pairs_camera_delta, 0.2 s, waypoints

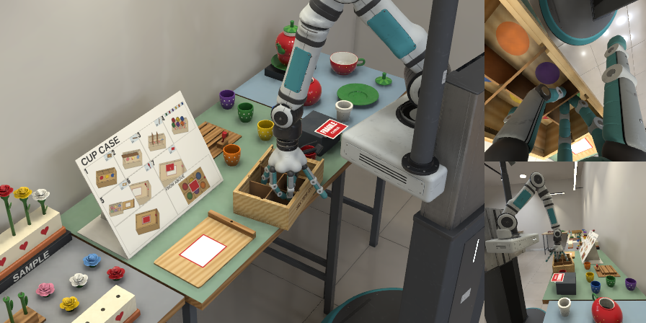R 129 89 2210, 4 87 49, -49 44 -76, 8, tips 0 -11 146, 97 -31 142, 8 9 148, -9 10 146, -91 -29 144. Base. Camera 1435, -1 -81 -59

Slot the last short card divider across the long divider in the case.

position x=+0 y=-2 z=-1 grip=+5 thumb thumb_x=+0 thumb_y=-2 thumb_z=+0 index index_x=+5 index_y=-2 index_z=-3 middle middle_x=+2 middle_y=+4 middle_z=-1 ring ring_x=-1 ring_y=+1 ring_z=+0 little little_x=-9 little_y=-3 little_z=-6 | base forward=+0 left=+0 turn_left=+0.0
